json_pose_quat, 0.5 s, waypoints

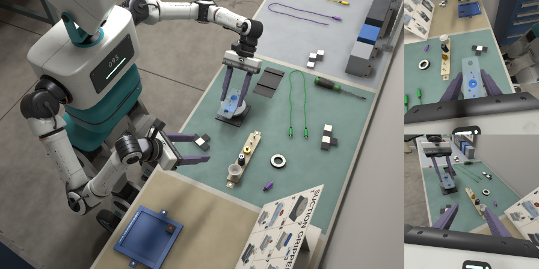R 487 -76 177, 37 68 -63, 88 -48 0, 80. L 459 204 93, 3 -65 -76, -100 -5 0, 55. Base. Camera 906 -639 1243, -33 47 -82, 86 50 -6
{"right": {"position": [0.487, -0.076, 0.177], "rotation": [0.219, -0.777, -0.461, -0.369], "gripper": 0.080}, "left": {"position": [0.459, 0.204, 0.093], "rotation": [0.238, 0.679, -0.647, 0.252], "gripper": 0.055}, "base": [0.000, 0.000, 0.000]}

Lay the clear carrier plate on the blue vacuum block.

{"left": {"position": [0.458, 0.199, 0.080], "rotation": [0.235, 0.679, -0.648, 0.252], "gripper": 0.045}}
